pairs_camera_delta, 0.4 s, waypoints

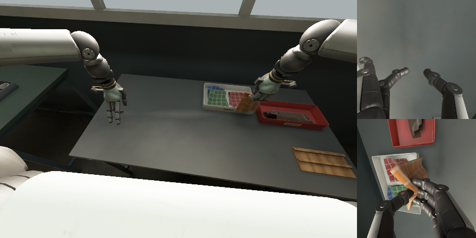R 393 -115 611, 3 35 94, -13 93 -34, 2, tips 0 -14 143, 23 1 145, 0 6 147, -23 -4 144. L -294 -63 629, 0 55 84, 13 -83 54, 30, tips 0 25 145, 23 -95 136, 0 -23 147, -23 -102 129. Base. Head 5 56. Camera 1443, 0 -56 -83

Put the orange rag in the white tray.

R: position x=+7 y=-39 z=+44 rotation rx=+6.7 ry=+1.0 rz=-0.6 grip=-2 thumb thumb_x=+0 thumb_y=+5 thumb_z=-2 index index_x=+0 index_y=-2 index_z=-1 middle middle_x=+0 middle_y=-6 middle_z=-2 ring ring_x=+0 ring_y=-1 ring_z=+0 | L: position x=+0 y=+0 z=+0 grip=+1 thumb thumb_x=+0 thumb_y=+0 thumb_z=+0 index index_x=+0 index_y=-4 index_z=-4 middle middle_x=+0 middle_y=+0 middle_z=+0 ring ring_x=+0 ring_y=+0 ring_z=+0 | base forward=+0 left=+0 turn_left=+0.0
